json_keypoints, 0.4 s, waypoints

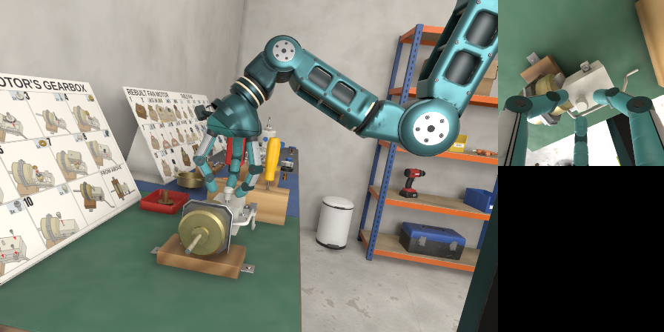R 469 -6 921, 0 0 -100, -90 -43 0, 39, tips 0 -28 152, 24 14 152, -24 14 152. Camera 408 562 1077, 5 -98 -20, -99 -7 13
{"arm": {"points": [469.1, -6.4, 1040.7, 495.9, 6.1, 920.7, 442.7, -19.1, 920.6], "thumb": [0.0, -27.9, 152.0], "index": [23.7, 13.7, 152.1], "middle": [-24.1, 13.9, 151.9]}}

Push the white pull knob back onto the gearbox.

{"arm": {"points": [466.7, -8.7, 1072.9, 519.1, 16.7, 953.0, 414.4, -32.9, 952.7], "thumb": [0.0, -57.6, 152.1], "index": [50.4, 29.3, 152.2], "middle": [-51.0, 29.6, 152.0]}}
